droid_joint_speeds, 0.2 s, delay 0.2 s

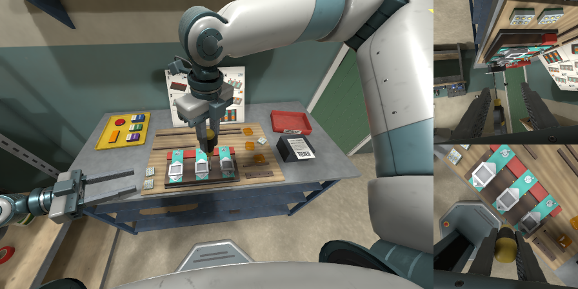R joints 114 20 -91 123 112 -84 65, 413 -16 252, 0 1 -100, 61 -79 0, 29. L joints -31 57 24 138 -61 49 -57, 374 239 155, 33 -91 -26, 94 34 0, 54. Torso joints 632. Base. Camera 131 -7 574, 65 -7 -75, -11 -99 0

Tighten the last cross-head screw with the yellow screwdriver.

[-0.20, 0.09, 0.23, 0.07, -0.06, -0.22, -1.96, 0.84, 0.00, 0.00, 0.00, 0.00, 0.00, 0.00, 0.00, 0.58, 0.000, 0.000, 0.000, 0.00]
